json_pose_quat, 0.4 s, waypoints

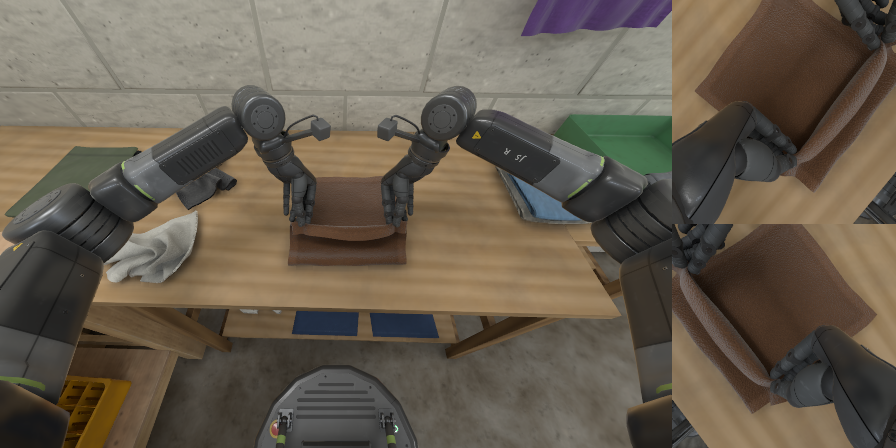R 465 -125 849, -63 1 -78, 72 37 -58, 0, tips 16 38 125, 23 52 126, 4 49 125, -13 47 122, -28 49 109. L 464 71 849, -63 0 -77, -72 38 59, 0, tips 16 -40 125, 22 -53 127, 3 -49 125, -12 -47 122, -28 -49 109. Base. Head 0 46. Camera 144 0 1272, 59 0 -81, 0 -100 0
{"right": {"position": [0.465, -0.125, 0.849], "rotation": [0.278, -0.529, -0.780, 0.185], "gripper": 0.000, "thumb": [0.016, 0.038, 0.125], "index": [0.023, 0.052, 0.126], "middle": [0.004, 0.049, 0.125], "ring": [-0.013, 0.047, 0.122], "little": [-0.028, 0.049, 0.109]}, "left": {"position": [0.464, 0.071, 0.849], "rotation": [0.279, 0.526, -0.781, -0.189], "gripper": 0.000, "thumb": [0.016, -0.040, 0.125], "index": [0.022, -0.053, 0.127], "middle": [0.003, -0.049, 0.125], "ring": [-0.012, -0.047, 0.122], "little": [-0.028, -0.049, 0.109]}, "base": [0.000, 0.000, 0.000], "head": [0.001, 0.799]}

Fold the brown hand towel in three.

{"right": {"position": [0.487, -0.124, 0.817], "rotation": [0.306, -0.522, -0.770, 0.203], "thumb": [0.019, 0.070, 0.110], "index": [0.019, 0.034, 0.118], "middle": [0.005, 0.042, 0.122]}, "left": {"position": [0.486, 0.071, 0.817], "rotation": [0.307, 0.519, -0.770, -0.208], "thumb": [0.019, -0.071, 0.110], "index": [0.019, -0.033, 0.118], "middle": [0.005, -0.043, 0.121]}, "head": [-0.002, 0.798]}
